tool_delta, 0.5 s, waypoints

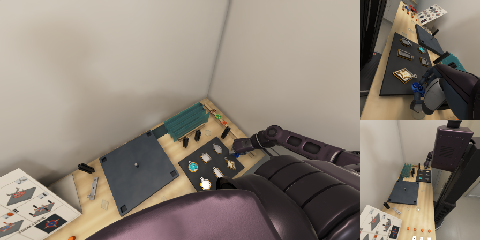R 267 658 220, 0 100 0, -100 0 0, 13, tips 14 22 91, 15 56 92, 5 38 54, -8 35 48, -18 34 44. Base. Camera 1555, 0 85 53, 100 0 0

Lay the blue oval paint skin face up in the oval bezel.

R462572506500500440487t500504499i501495498m500500500r500500500l500500500 B500500500
